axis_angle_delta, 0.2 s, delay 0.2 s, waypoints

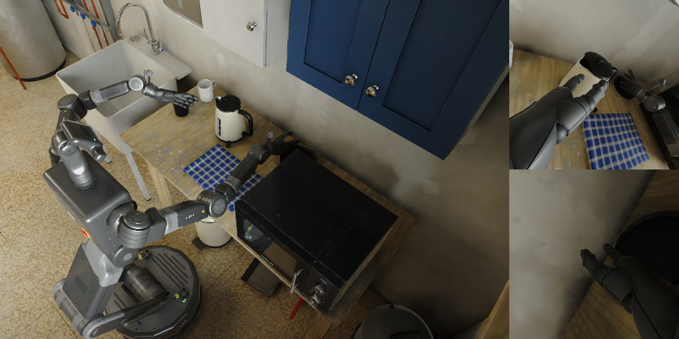R 818 -168 958, 69 68 -24, 58 -72 -38, 49, tips 68 88 86, 34 146 93, 6 156 99, -23 148 93, -46 126 80. L 530 172 1094, -17 -90 -41, -96 7 26, 49, tips 69 -88 87, 34 -146 93, 6 -157 98, -23 -148 93, -49 -124 82. Camera -132 -910 2261, 44 42 -80, 68 -73 0

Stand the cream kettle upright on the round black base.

right position: -0.2 0.8 -0.6; rotation: 0.98 0.13 -0.18 2.4; gripper: 4.8; thumb: 0.1 0.0 0.1; index: 0.0 0.0 0.0; middle: 0.0 0.1 -0.2; ring: 0.0 -0.1 0.1; little: -1.2 -0.7 0.4
left position: 0.0 0.0 0.0; rotation: 0.08 0.88 0.47 0.4; gripper: 4.8; thumb: -0.1 0.0 0.0; index: 0.0 0.1 0.1; middle: 0.0 0.0 0.0; ring: 0.0 0.0 0.0; little: 0.0 -0.1 0.0
